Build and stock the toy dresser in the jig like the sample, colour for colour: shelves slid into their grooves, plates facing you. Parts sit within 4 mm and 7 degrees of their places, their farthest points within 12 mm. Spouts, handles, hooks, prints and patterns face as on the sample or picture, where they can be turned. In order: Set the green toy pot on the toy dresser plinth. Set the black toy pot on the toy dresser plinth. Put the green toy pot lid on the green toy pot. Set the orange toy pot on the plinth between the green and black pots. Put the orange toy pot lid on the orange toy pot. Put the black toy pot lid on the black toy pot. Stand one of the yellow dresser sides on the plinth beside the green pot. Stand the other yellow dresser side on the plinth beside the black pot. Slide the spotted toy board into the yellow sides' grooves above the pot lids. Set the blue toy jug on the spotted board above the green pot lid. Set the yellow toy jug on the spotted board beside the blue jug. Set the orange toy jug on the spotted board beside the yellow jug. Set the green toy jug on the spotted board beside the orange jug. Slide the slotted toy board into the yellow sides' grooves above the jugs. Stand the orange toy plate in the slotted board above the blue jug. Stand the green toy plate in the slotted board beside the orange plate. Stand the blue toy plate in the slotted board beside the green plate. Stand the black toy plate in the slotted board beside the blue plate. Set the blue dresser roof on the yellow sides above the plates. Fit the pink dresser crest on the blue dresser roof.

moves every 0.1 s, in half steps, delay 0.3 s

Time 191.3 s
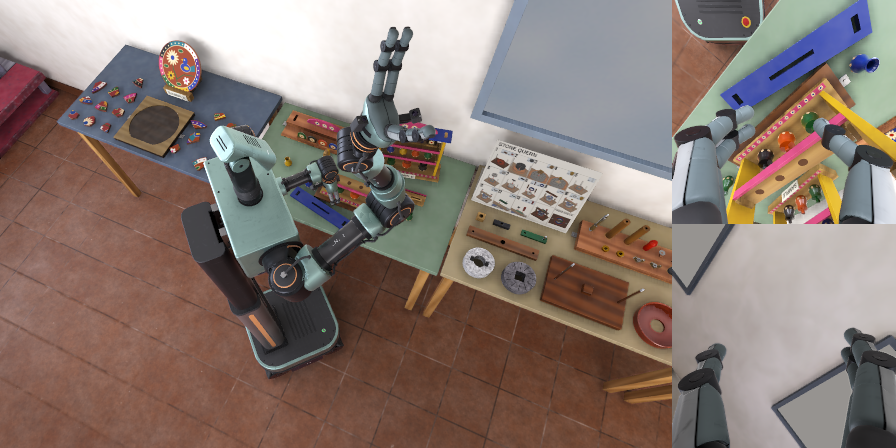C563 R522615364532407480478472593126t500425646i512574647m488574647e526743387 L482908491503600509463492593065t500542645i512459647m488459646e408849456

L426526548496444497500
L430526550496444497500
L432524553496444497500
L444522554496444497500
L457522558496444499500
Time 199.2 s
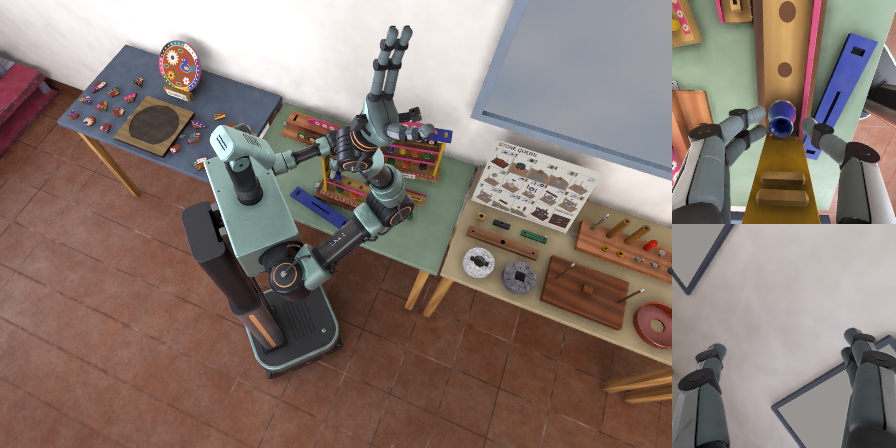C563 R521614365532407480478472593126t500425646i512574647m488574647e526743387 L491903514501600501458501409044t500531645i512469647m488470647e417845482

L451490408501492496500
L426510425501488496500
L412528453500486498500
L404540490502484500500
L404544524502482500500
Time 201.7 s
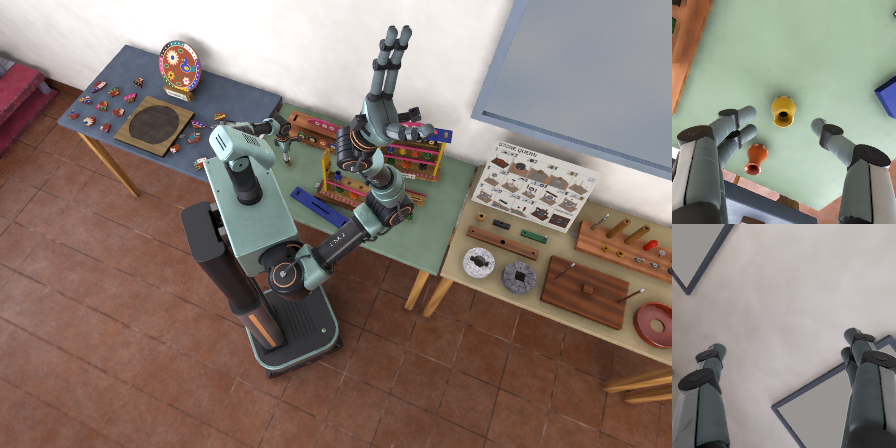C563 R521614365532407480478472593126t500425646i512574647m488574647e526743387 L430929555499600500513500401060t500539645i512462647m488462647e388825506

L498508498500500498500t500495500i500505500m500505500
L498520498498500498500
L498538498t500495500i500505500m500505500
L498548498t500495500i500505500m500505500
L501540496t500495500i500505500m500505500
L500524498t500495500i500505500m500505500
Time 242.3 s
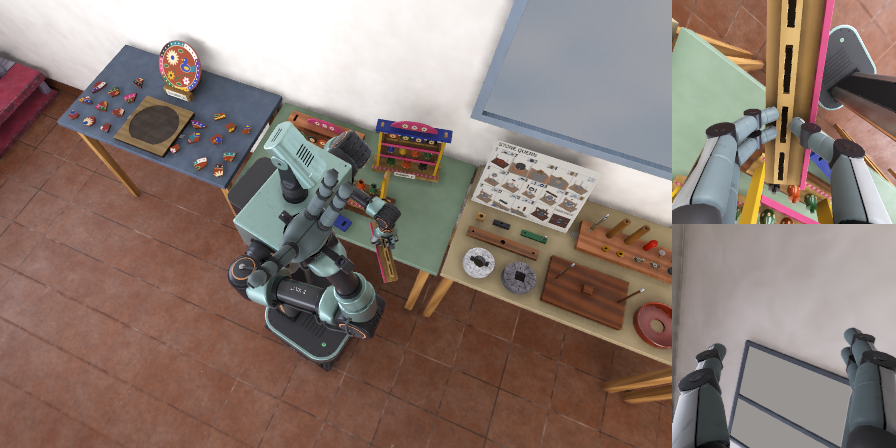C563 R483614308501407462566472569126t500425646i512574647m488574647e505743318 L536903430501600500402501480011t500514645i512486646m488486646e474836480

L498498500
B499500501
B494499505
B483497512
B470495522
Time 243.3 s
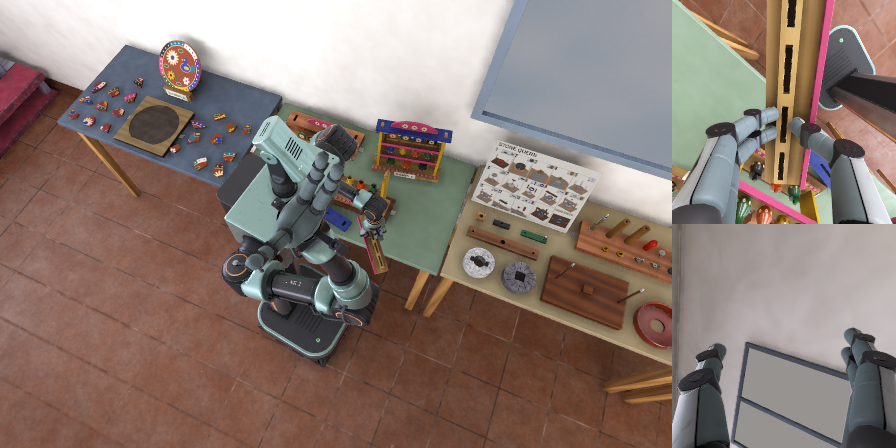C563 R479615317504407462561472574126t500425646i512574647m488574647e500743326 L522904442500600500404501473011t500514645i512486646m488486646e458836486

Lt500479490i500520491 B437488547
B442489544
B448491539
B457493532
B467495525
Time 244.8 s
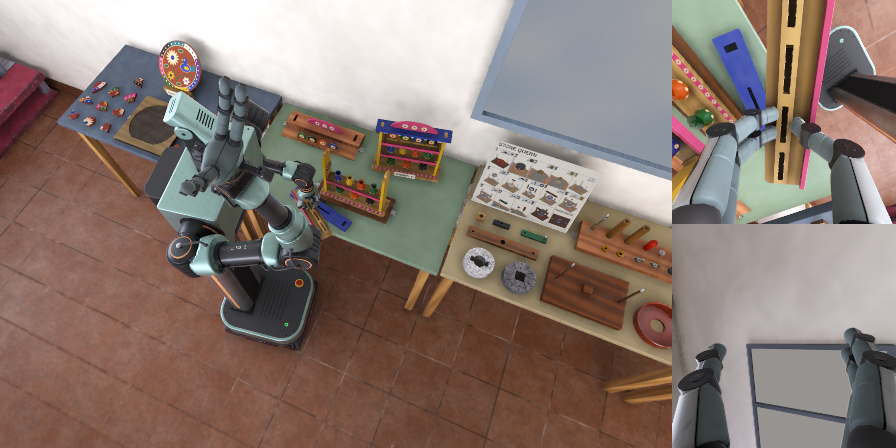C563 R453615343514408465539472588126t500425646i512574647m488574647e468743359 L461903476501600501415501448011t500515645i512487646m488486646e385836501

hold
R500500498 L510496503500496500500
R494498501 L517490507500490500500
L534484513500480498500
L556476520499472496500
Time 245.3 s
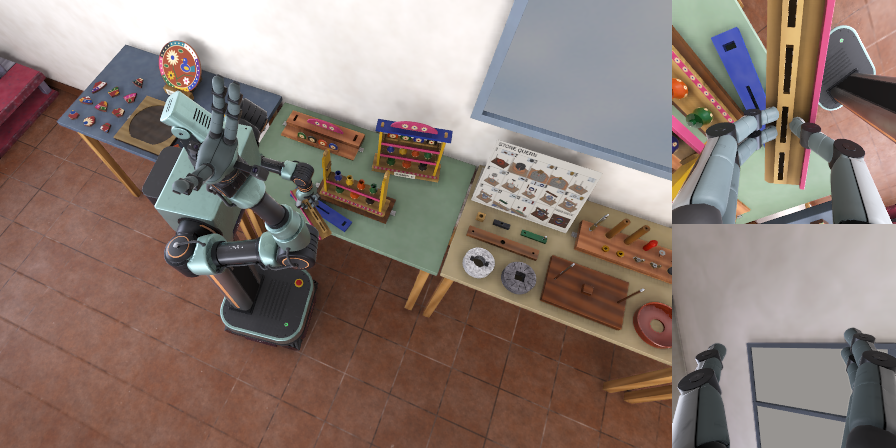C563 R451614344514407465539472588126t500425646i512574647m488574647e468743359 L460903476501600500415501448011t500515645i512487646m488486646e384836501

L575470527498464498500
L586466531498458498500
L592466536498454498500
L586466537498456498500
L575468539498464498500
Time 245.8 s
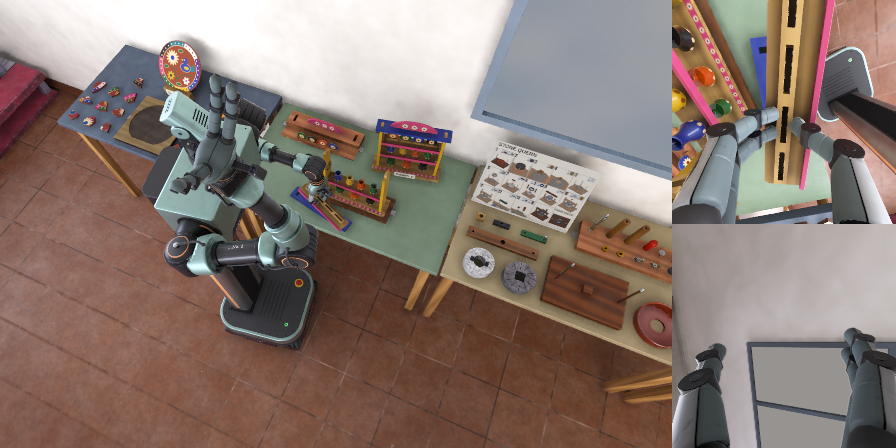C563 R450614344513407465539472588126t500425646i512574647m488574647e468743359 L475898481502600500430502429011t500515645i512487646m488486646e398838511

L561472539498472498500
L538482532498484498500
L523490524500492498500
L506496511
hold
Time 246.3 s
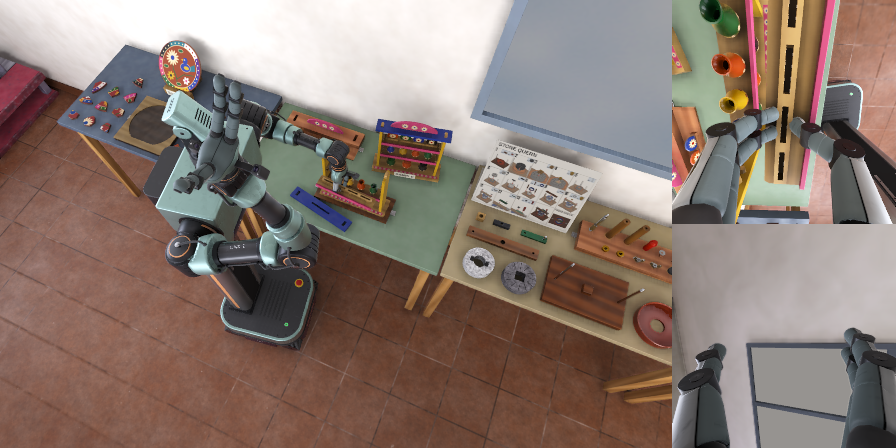C563 R451614344514407465539472588126t500425646i512574647m488574647e468743359 L495890491504600500457501410011t500515645i512487646m488486646e421834527

hold
hold
L499496506497498493500
L500496512494498489500
L502496516495500491500
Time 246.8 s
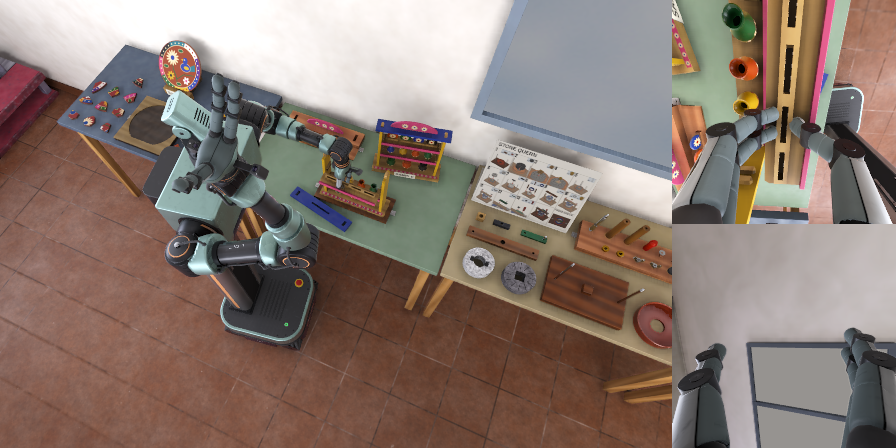C563 R451614344513407465539472588126t500425646i512574647m488574647e468743359 L497890493504600500459502409011t500515645i512487646m488486646e424831530

L506496517
L507496519
L509496522
L510496526
L512498532
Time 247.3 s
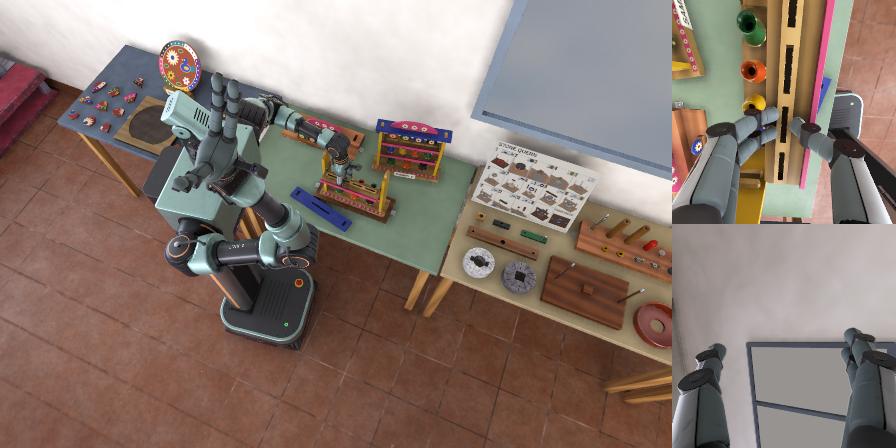C563 R451614344513407465539472588126t500425646i512574647m488574647e468743359 L499890497509600497460501409011t500515645i512487646m488486646e424825537

L515496538
L515496538
L512494530
L507496519
L503496508
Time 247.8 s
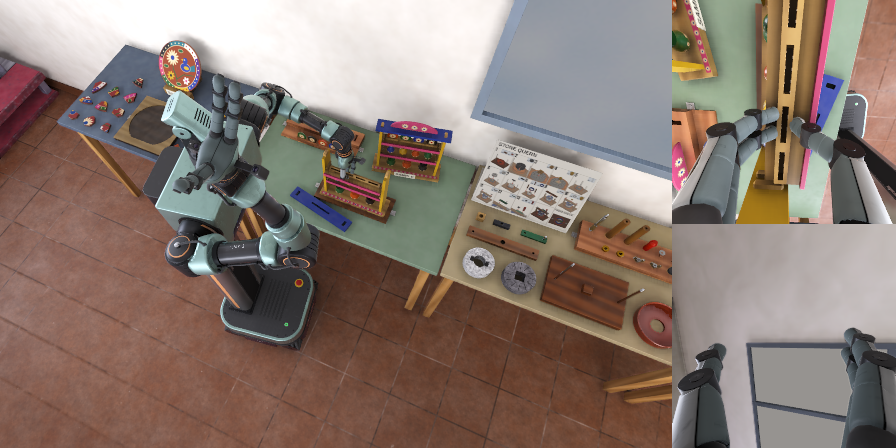C563 R451614344514407465539472588126t500425646i512574647m488574647e468743359 L503890506509600497460501409011t500515645i512487646m488487646e428817544

hold
hold
hold
L496498497t500483493i500515494m500514495
Lt500494498i500505498m500505498
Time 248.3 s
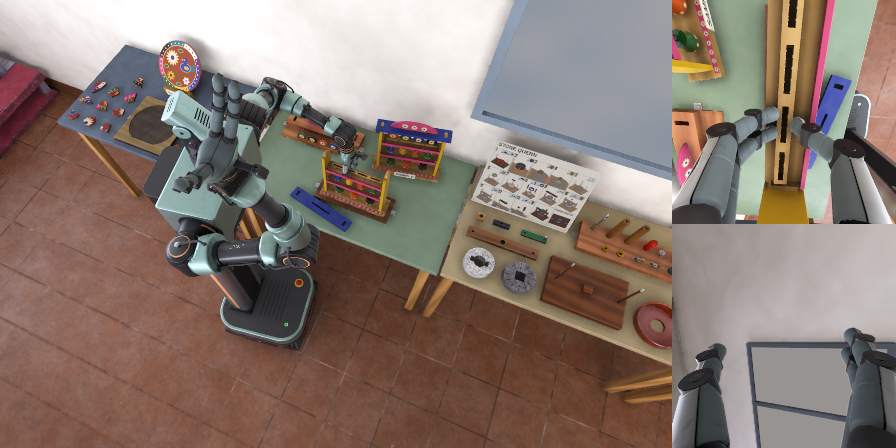C563 R451614344513407465539472588126t500425646i512574647m488574647e468743359 L504890509509600497460501409011t500515645i512487646m488487646e430813546

Lt500501500i500499500m500499500
L498496500t500502500i500498500m500498500
L498484500t500503500i500497500m500497500
L500472502i500497500m500497500
L504462513502500502500i500497500
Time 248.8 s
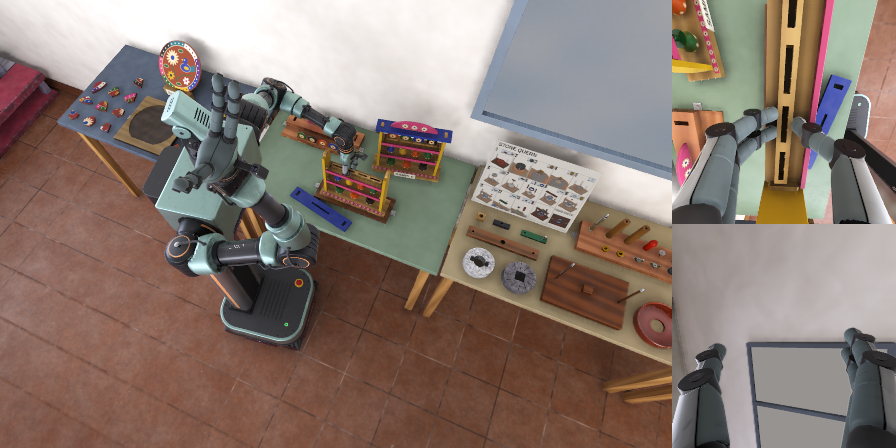C563 R451614344513407465539472588126t500425646i512574647m488574647e468743359 L504890509509600497460501409014t500517646i512485647m488485646e430813546

L506464527503500507500t500501500i500497500m500498500
L505484551508500513500t500501500
L497508574512498518500m500499500
L483524587512498518500t500501500
L471532591510500516500
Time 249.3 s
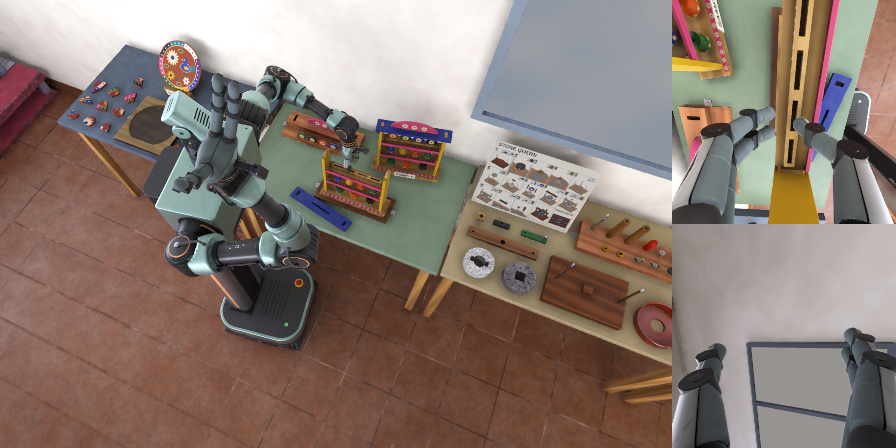C563 R451614344513407465539472588126t500425646i512574647m488574647e468743359 L506883514506600499459502409020t500519646i512482647m488482646e434804551

L461540589510500512500
L457542585509500507500
L456546581507502505500
L454550582507500505500
L453552576505500505500
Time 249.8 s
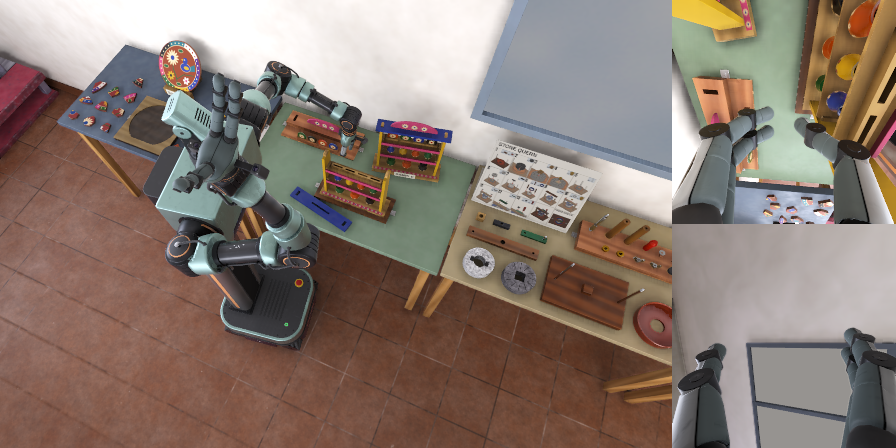C563 R451614344514407465539472588126t500425646i512574647m488574647e468743359 L500892537492599509460505409022t500520646i512481647m488481646e435800553

L453554576505500505500
L453554576505500505500
L453554574505500505500
L451554572506500503500
L450556569506502501500
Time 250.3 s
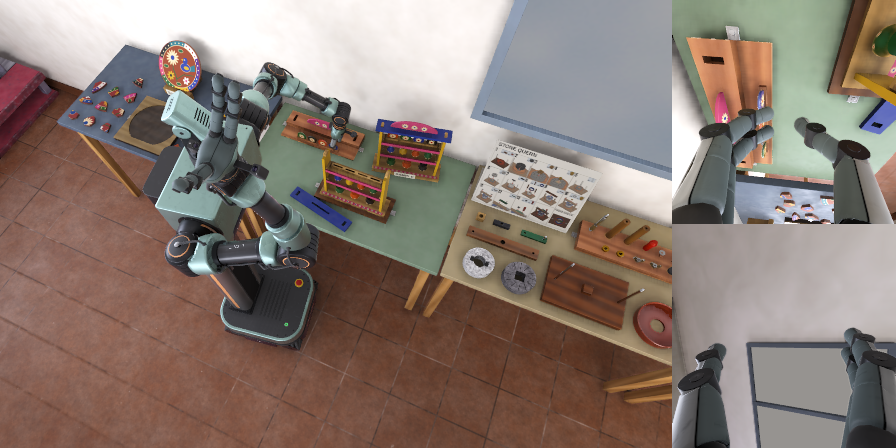C563 R451614344513407465539472588126t500425646i512574647m488574647e468743359 L488906559487598513459507409022t500520646i512481647m488481646e431802553

L455554562506502501500
L460554553
L473544530
L484532510
L496514499
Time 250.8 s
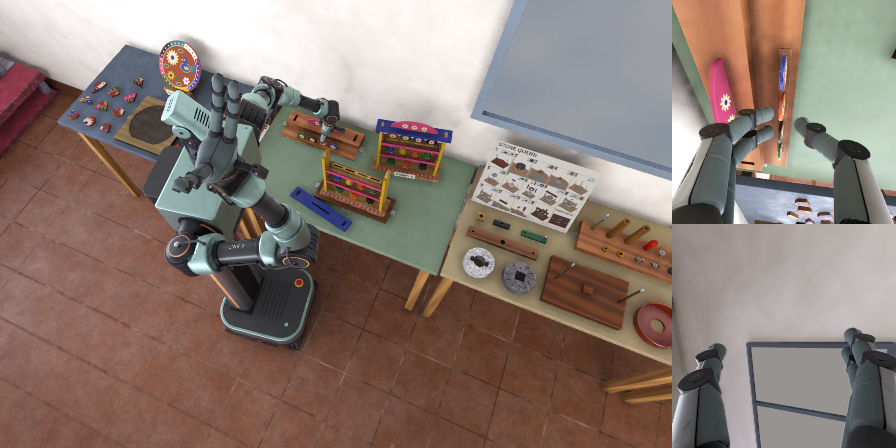C563 R451614344513407465539472588126t500425646i512574647m488574647e468743359 L475922578484597517459509409022t500520646i512481647m488481646e427813547

hold
L498496498502500500500
hold
hold
L496504499
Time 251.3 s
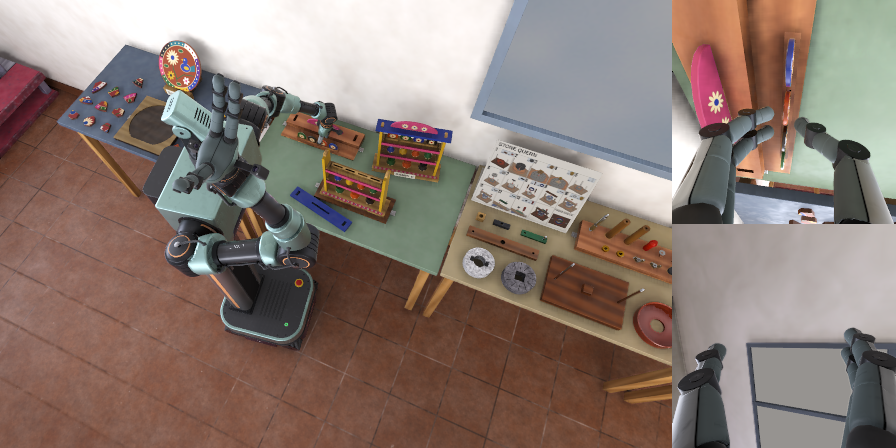C563 R451614344514407465539472588126t500425646i512574647m488574647e468743359 L473928581484597518458510410022t500520646i512481647m488481646e428819542

L496514499500502498500
L496524499
L498528500
L498524498
L498514498
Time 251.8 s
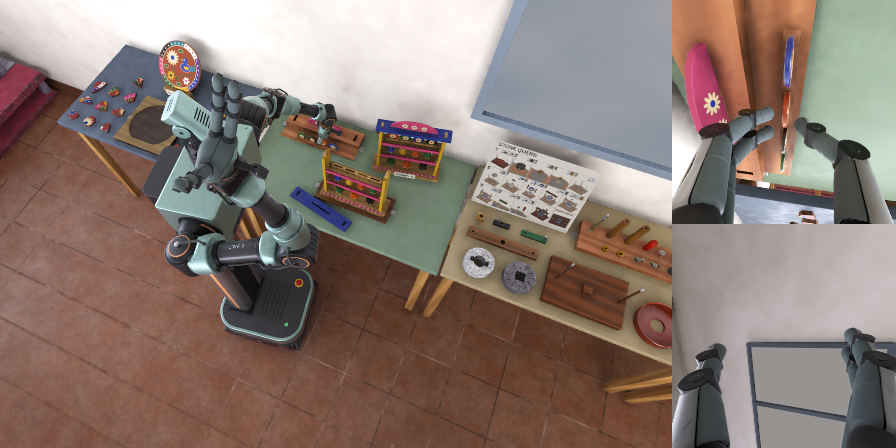C563 R451614344513407465539472588126t500425646i512574647m488574647e468743359 L472930581485597518458510410022t500520646i512481647m488481646e429820541

L498504498
hold
hold
hold
L498498500t500495500i500504500m500503500
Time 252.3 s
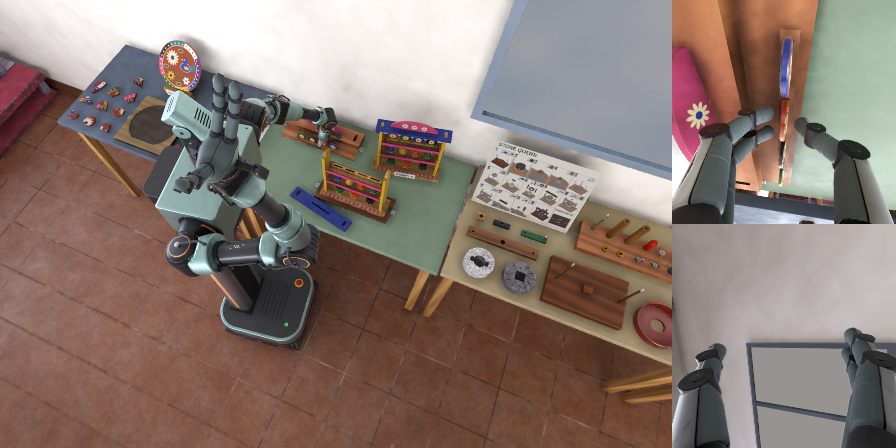C563 R451614344514407465539472588126t500425646i512574647m488574647e468743359 L473935581485597519458511410022t500520646i512481647m488481646e432825537

L498500500i500505500m500504500
Lt500495500i500505500
Lt500495500i500505500m500504500
Lt500495500i500505500m500504500
Lt500495500i500505500m500504500
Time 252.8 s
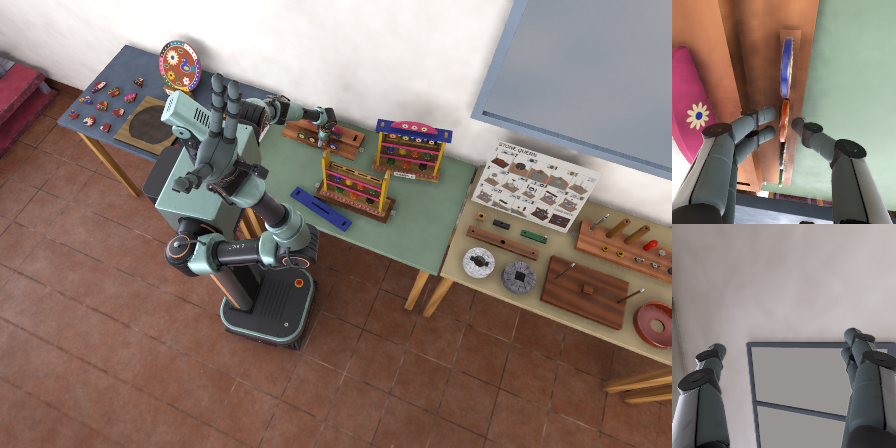C563 R451614344513407465539472588126t500425646i512574647m488574647e468743359 L473935581485597519458511410017t500517646i512483647m488483646e433825536

Lt500495500i500505500m500504500
Lt500495500i500505500m500504500
Lt500499500i500501500m500504501
L498494500t500495498i500504498m500503499
L498484500t500487493i500510495m500508496
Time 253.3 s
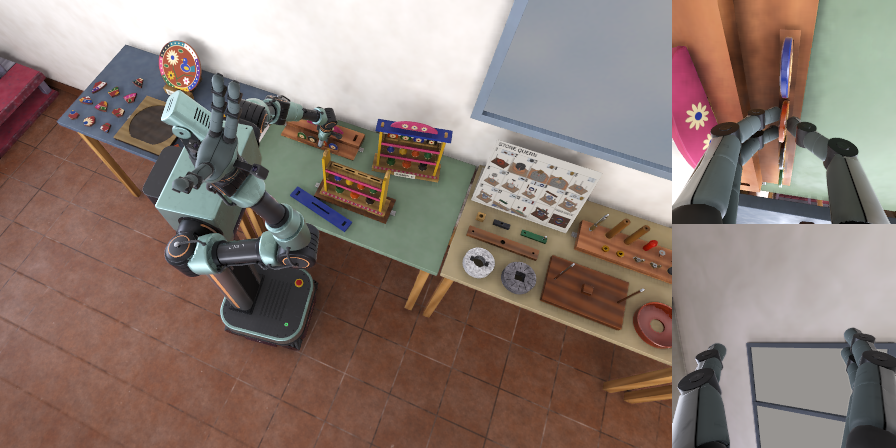C563 R451614344513407465539472588126t500425646i512574647m488574647e468743359 L473936581485597519458511410004t500510646i512490647m488489646e433825536

L500466498t500480489i500516493m500513493
L505440491502498502500t500479488i500516492m500515492
L511418477i500517492m500515493
L522414457499498506500
L532418436499498508500
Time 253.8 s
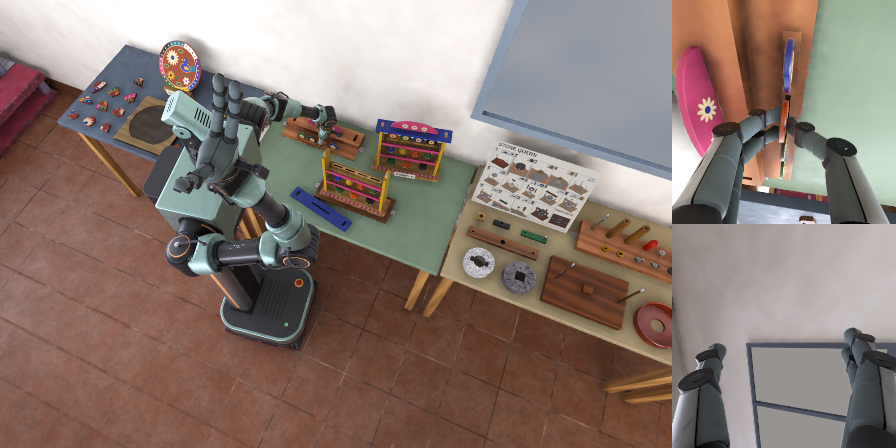C563 R451614344514407465539472588126t500425646i512574647m488574647e468743359 L473931580485597519458511410001t500508645i512491647m488490646e430823539

L541424423
L544430419498498502500
L544436419
L544436419
L542434417
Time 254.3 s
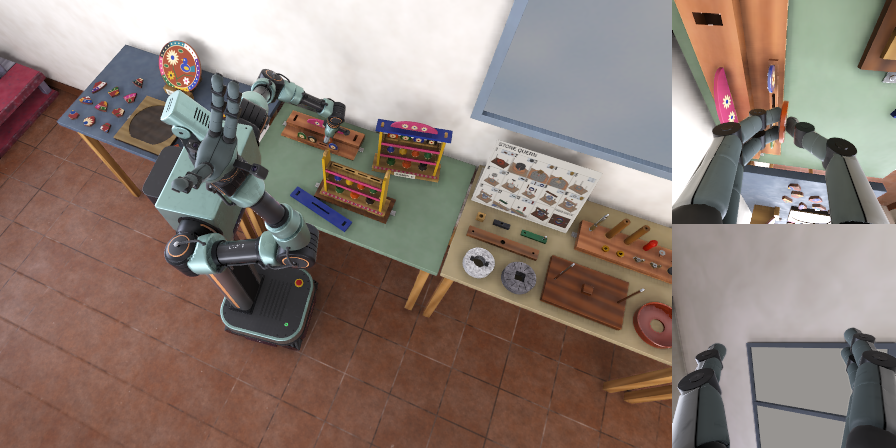C563 R451614344513407465539472588126t500425646i512574647m488574647e468743359 L481910566480596519459510409000t500508645i512491646m488491646e428807550

L537436414498500498500
L531438414
L525436409498502498500
L513438407498504498500
L499442407499504496500
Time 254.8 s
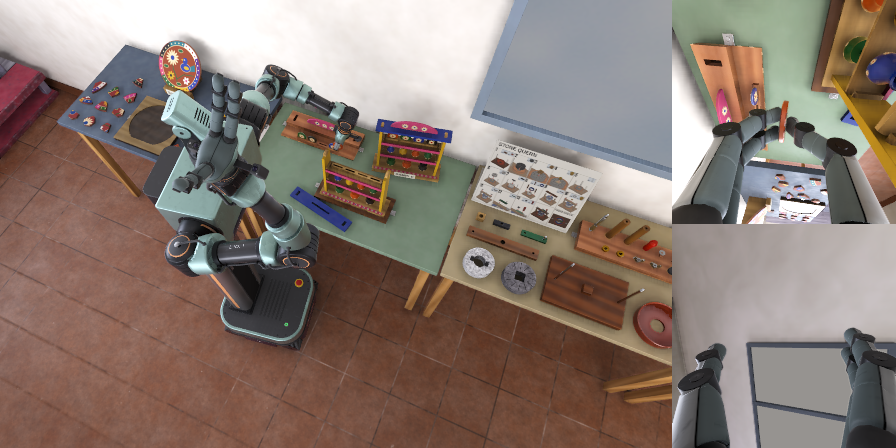C563 R451614344513407465539472588126t500425646i512574647m488574647e468743359 L492895546481596518459509409000t500508645i512491646m488491646e433804552

L482454413
L472470429
L476492454
L485510476498502500500
L491512491
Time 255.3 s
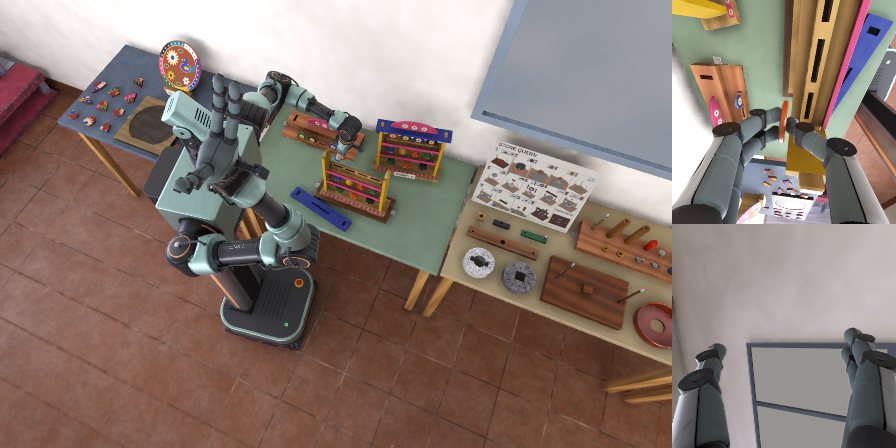C563 R451614344514407465539472588126t500425646i512574647m488574647e468743359 L494879520484597518457509410000t500508645i512491646m488491646e435808549

hold
hold
hold
L498502498502496500500
L497508495504494499500
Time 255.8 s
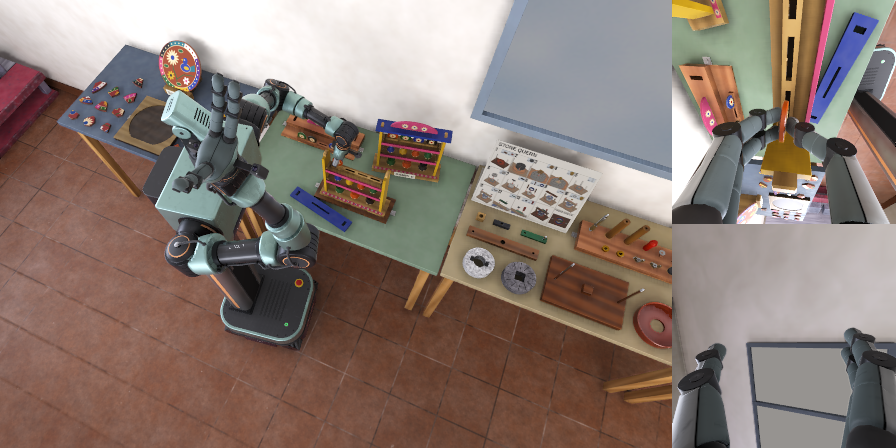C563 R451614344513407465539472588126t500425646i512574647m488574647e468743359 L491881515484597517457509410000t500508645i512491646m488491646e433814545

L497514495
L496516497
L498514500
L498512500
hold
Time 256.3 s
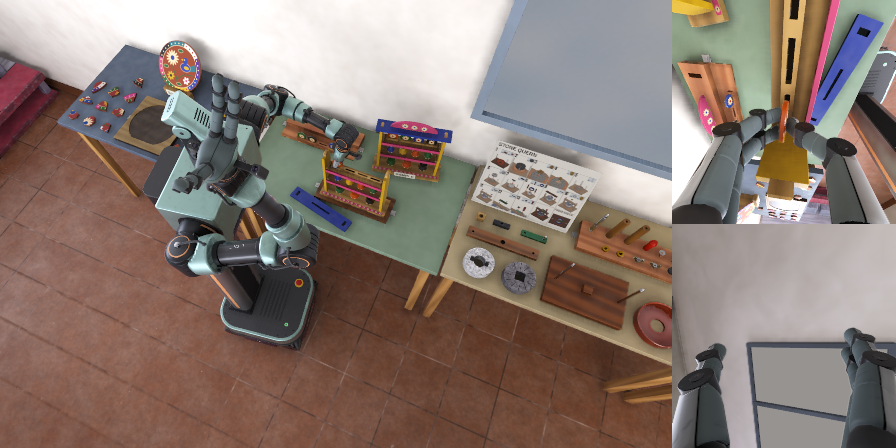C563 R451614344513407465539472588126t500425646i512574647m488574647e468743359 L491883515484597518459510409000t500508645i512491646m488491646e432818543

L498500500
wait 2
Lt500485493i500513495m500511495
Lt500495498i500504499m500504499
L498500500t500501500i500499500m500499500
L498496500t500502500i500498500m500498500
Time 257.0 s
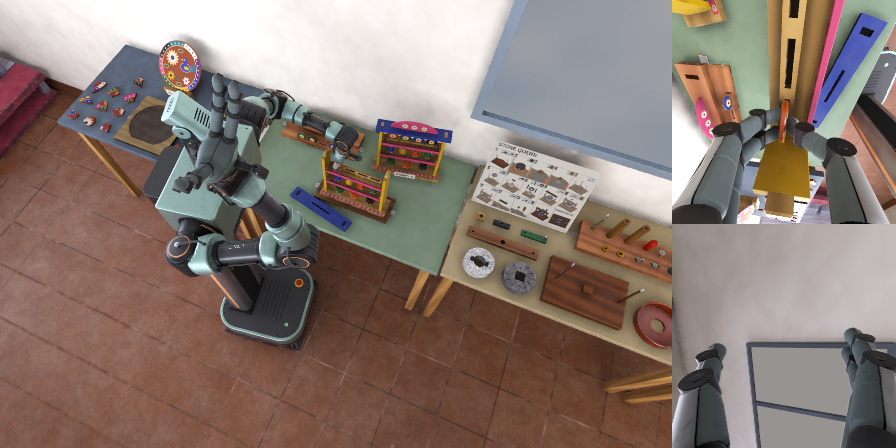C563 R451614344513407465539472588126t500425646i512574647m488574647e468743359 L492886515484597518459510409000t500508645i512491646m488491646e430821541

L496484499t500503500i500497500m500497500
L496470497t500504500i500496500m500496500
L497454493t500513500i500488500m500488500
L492446485498500500500t500513500i500488500
L477448460494504497500
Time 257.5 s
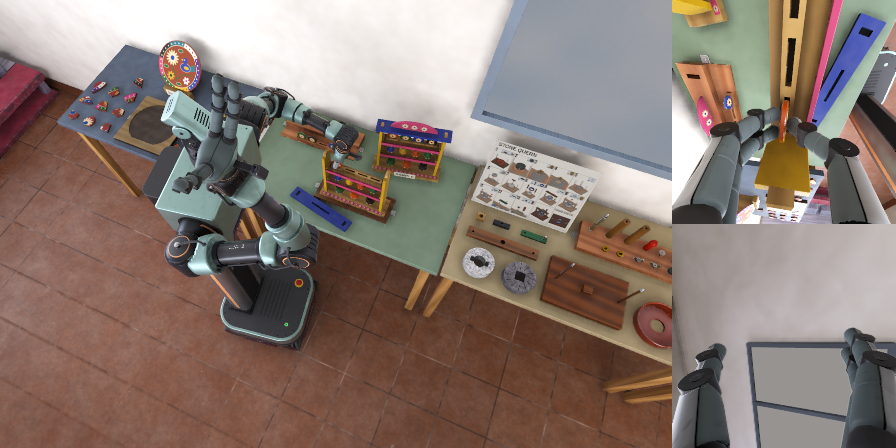C563 R451614344513407465539472588126t500425646i512574647m488574647e468743359 L492884515484597519459511410006t500512645i512489647m488488646e431820542

L457462435492508497500
L438478424490508497500
L422494426488508496500
L412518453492508499500
L406540482498506502500
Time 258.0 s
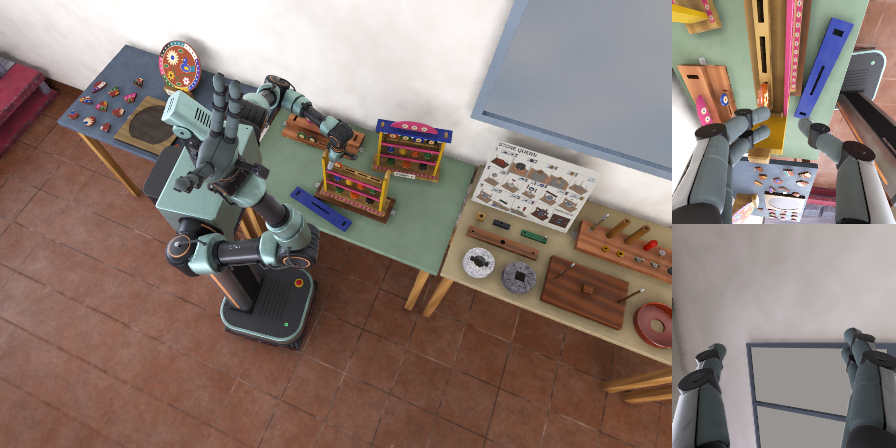C563 R451614344514407465539472588126t500425646i512574647m488574647e468743359 L488873507486598516456508410031t500525646i512477647m488477646e433811547

L410554509501506504500
L415562530503506507500
L426566548503504507500
L439566560505502507500
L449566571505502507500
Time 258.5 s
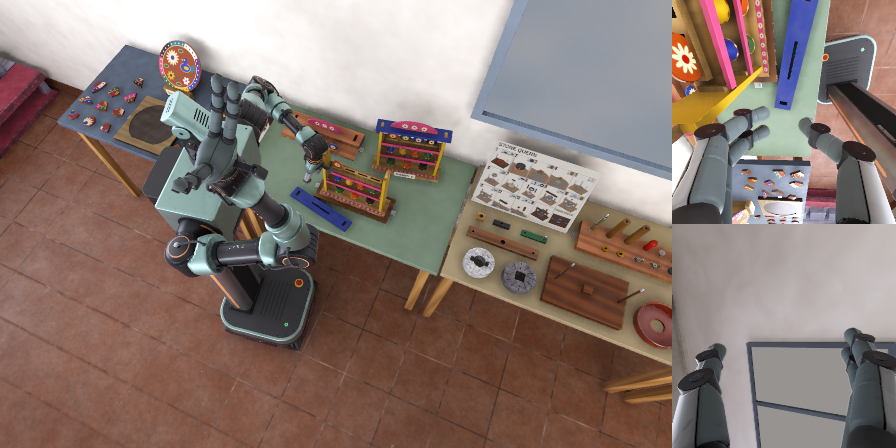C563 R451614344513407465539472588126t500425646i512574647m488574647e468743359 L463882498487598513450504414032t500525646i512476647m488476646e418812547

L460564579503502507500
L473560587501502506500
L481558592501500504500
L488554595500498502500
L494548598
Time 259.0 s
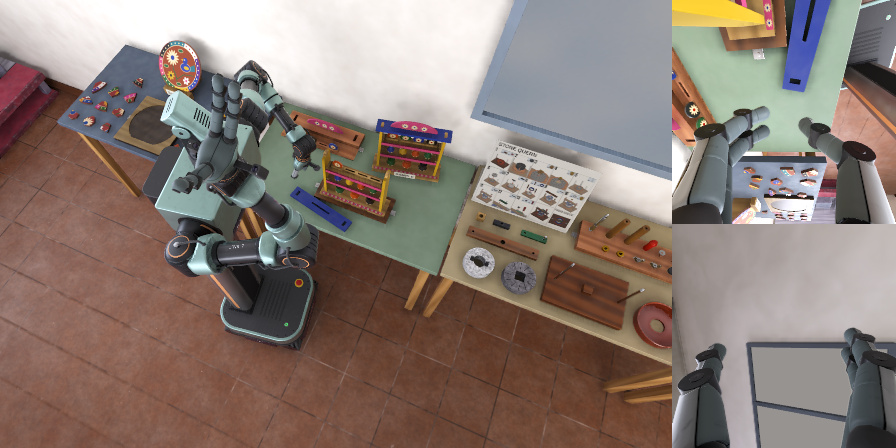C563 R451614344514407465539472588126t500425646i512574647m488574647e468743359 L449899517481597516447504415032t500525646i512476647m488476646e413800553

L498542599498496498500
L500538599496496497500
L501534605495496495500
L503528606495494491500
L501524605495494489500
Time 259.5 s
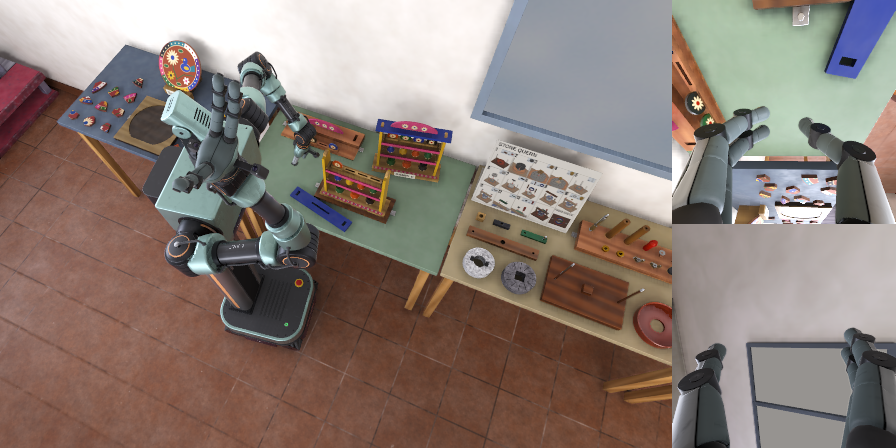C563 R451614344514407465539472588126t500425646i512574647m488574647e468743359 L447912540480597515449503414032t500525646i512476647m488476646e418793557

L499520607494494487500
L496516609494494483500
L492512608497494479500
L490512594501496478500
L488516581503498480500
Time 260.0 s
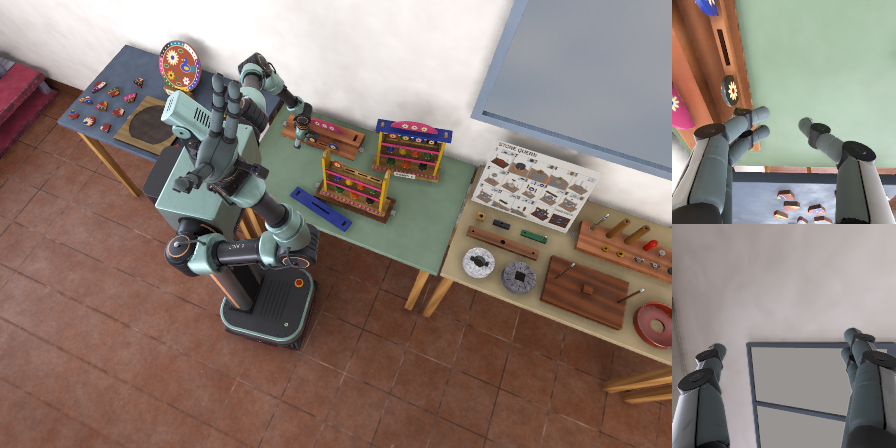C563 R451614344513407465539472588126t500425646i512574647m488574647e468743359 L448921572488599508454501411032t500525646i512476647m488476646e418793556

L491522549502500486500
L493524519
L495514503
L496504499
hold
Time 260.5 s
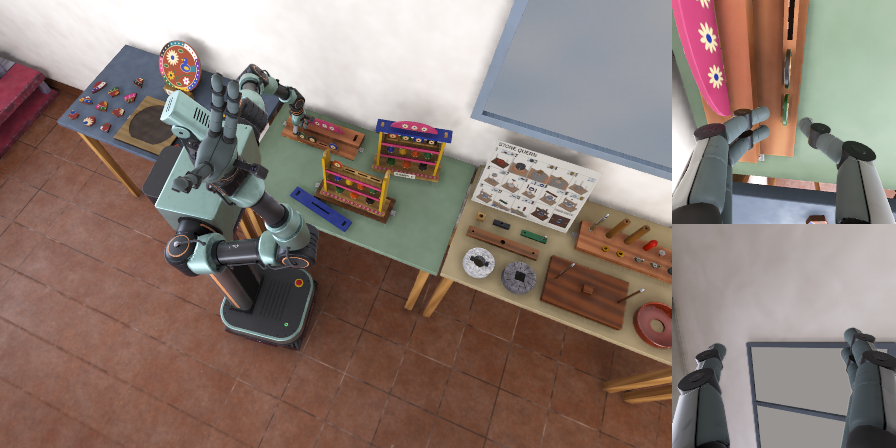C563 R451614344513407465539472588126t500425646i512574647m488574647e468743359 L447926593503600507458508410032t500525646i512476647m488476646e414803552

hold
L498504498502500498500t500496500i500505500m500504500
L498512498502498498500t500495500i500506500
L498524498500498498500t500495500m500504500
L498532498t500495500i500506499m500504500
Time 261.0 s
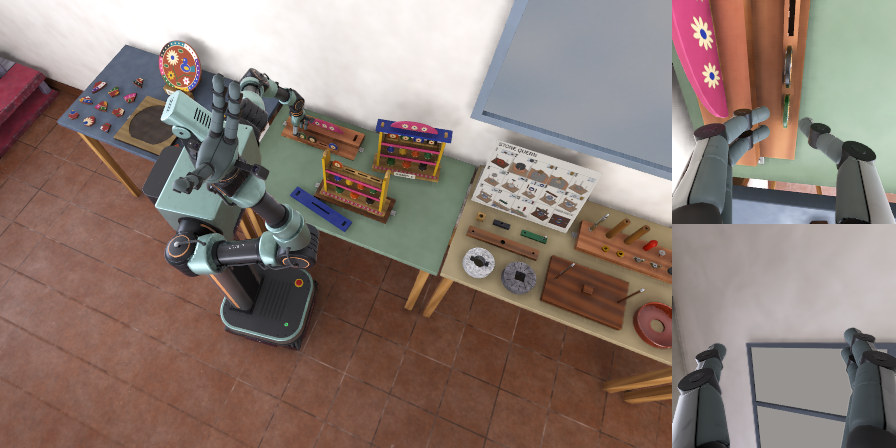C563 R451614344514407465539472588126t500425646i512574647m488574647e468743359 L446928593503600508458508410032t500525646i512476647m488476646e414806550

L498528498t500495500i500506499m500504500
L498518498t500495500i500506500m500504500
L496508497t500495500i500505500m500504500
Lt500495500i500504500m500504500
Lt500495500i500505500m500504500
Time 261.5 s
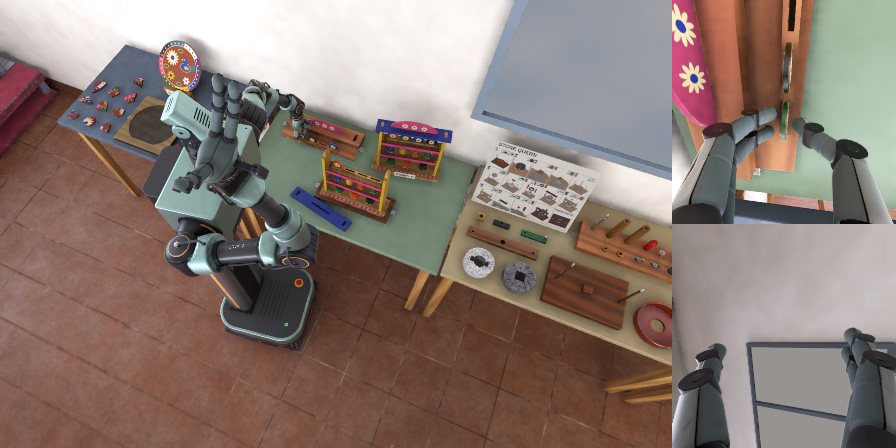C563 R451614344514407465539472588126t500425646i512574647m488574647e468743359 L446935593504600508459509409016t500517645i512485646m488482646e416815545

Lt500495500i500505500m500504500
Lt500495500i500505500m500504500
Lt500500499i500500499m500504500
Lt500501499i500500499m500504500
L498496500m500505500
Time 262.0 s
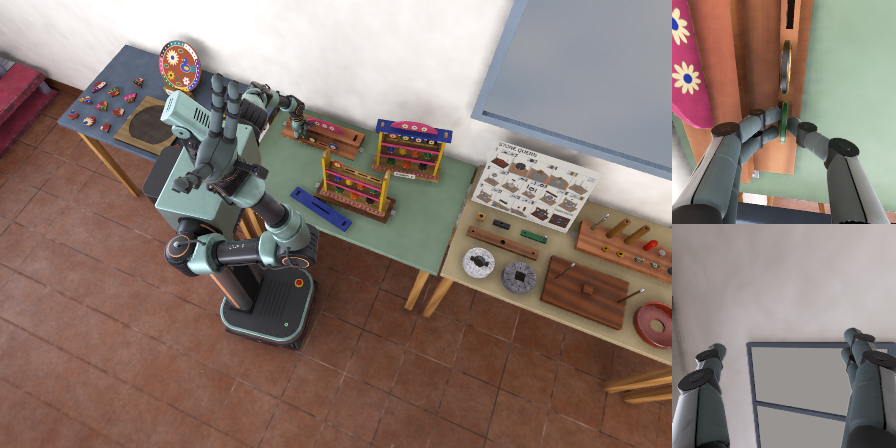C563 R451614344513407465539472588126t500425646i512574647m488574647e468743359 L446936593504600508458509409005t500511646i512490647m488488646e416816544

L498484500t500491497i500507498m500504498
L498470498t500482493i500513495m500509496
L497462490500500502500t500477489i500517493m500513493
L496462473499502506500i500517492m500514493
L496470443498504512500
